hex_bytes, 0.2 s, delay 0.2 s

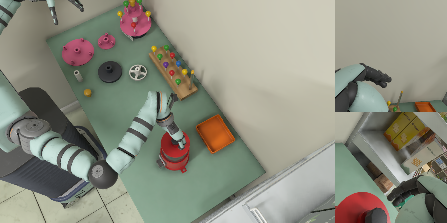R 28 1074 342, -1 100 -1, 60 -1 -80, 51, tips 13 8 105, 18 71 105, 4 72 105. L -346 811 707, 51 53 -68, -81 2 -59, 81, tips 13 10 103, 18 -89 104, 3 -89 105. Camera 1335, 0 92 39, 100 0 0

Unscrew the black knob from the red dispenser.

8037FF85680080080094980284D7FE8007987FD8007C87FA800800800800800800000800800800800800800800800800
